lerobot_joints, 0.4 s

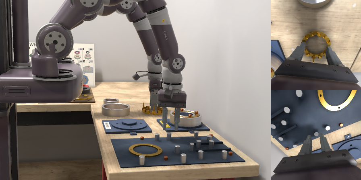R joints -5 36 25 96 0 22 -70, 450 -152 52, 1 0 -100, -97 26 -1, 30. L joints 4 45 21 87 0 27 -15, 485 218 35, 0 0 -100, 19 98 0, 71. Torso joints 715. Base. Camera 108 -1194 390, 20 96 -19, 98 -19 4
{"right_j1.pos": -5.3, "right_j2.pos": 36.3, "right_j3.pos": 24.9, "right_j4.pos": 95.8, "right_j5.pos": 0.1, "right_j6.pos": 22.3, "right_j7.pos": -69.7, "right_grip.pos": 32, "left_j1.pos": 4.0, "left_j2.pos": 44.6, "left_j3.pos": 21.2, "left_j4.pos": 87.3, "left_j5.pos": 0.3, "left_j6.pos": 27.1, "left_j7.pos": -15.2, "left_grip.pos": 76, "t1.pos": 715.2, "forward.pos": 0.0, "left.pos": 0.0, "turn_left.pos": 0.0}

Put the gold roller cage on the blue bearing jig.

{"right_j1.pos": -5.3, "right_j2.pos": 36.2, "right_j3.pos": 25.0, "right_j4.pos": 95.9, "right_j5.pos": 0.1, "right_j6.pos": 22.2, "right_j7.pos": -69.7, "right_grip.pos": 32, "left_j1.pos": 2.0, "left_j2.pos": 35.1, "left_j3.pos": 20.3, "left_j4.pos": 93.5, "left_j5.pos": 0.3, "left_j6.pos": 31.0, "left_j7.pos": -13.0, "left_grip.pos": 85, "t1.pos": 715.2, "forward.pos": -0.1, "left.pos": 0.1, "turn_left.pos": 0.0}
